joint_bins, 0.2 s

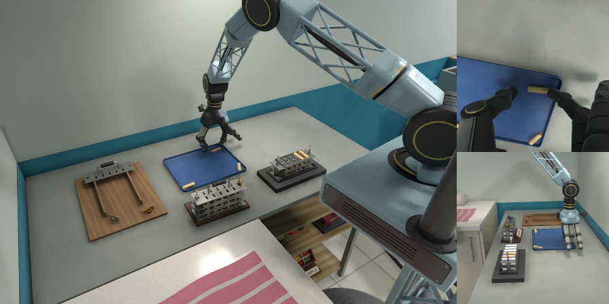R joints -21 59 -19 86 32 41 74, 805 131 860, -1 6 -100, 4 -100 -6, 58, tips 0 -41 176, 30 123 159, 0 40 178, -30 123 158. Torso joints 608. Base. Camera -162 745 1590, 67 -49 -56, -58 -82 1

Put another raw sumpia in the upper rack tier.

125 128 128 127 128 128 131 97 128 128 128 128 128 128 128 128 128 128 128 128 128 128 128 128
